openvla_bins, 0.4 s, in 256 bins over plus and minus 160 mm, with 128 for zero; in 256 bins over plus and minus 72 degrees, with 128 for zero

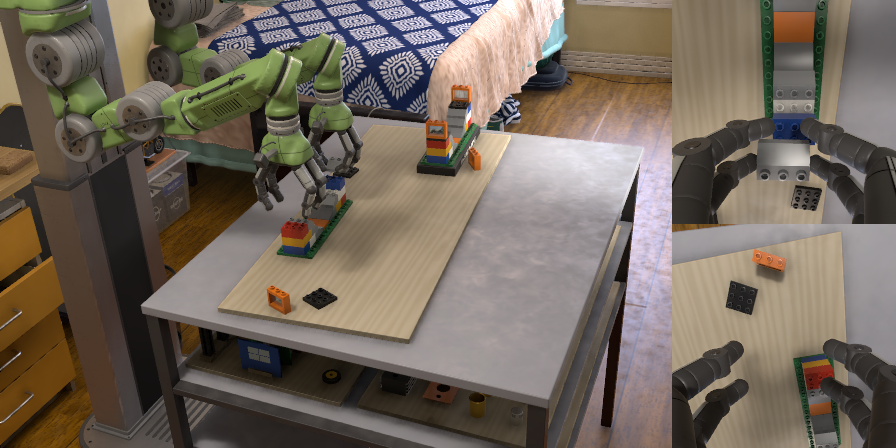R -83 -39 1630, 7 87 48, -87 -18 46, 66, tips 19 -41 147, 18 41 147, -18 40 146, -18 -41 146. L -2 -132 1924, 8 87 48, -93 -11 35, 20, tips 19 20 144, 18 -15 143, -18 -29 146, -18 29 146. Base. Camera 923, -7 -87 -48

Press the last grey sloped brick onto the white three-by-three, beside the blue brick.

128 128 128 128 128 128 133 128 128 128 128 128 128 128 128 128 128 128 128 111 146 110 128 127 127 0 128 110 120 128 152 115 128 153 110 128 103 111 128 128 128
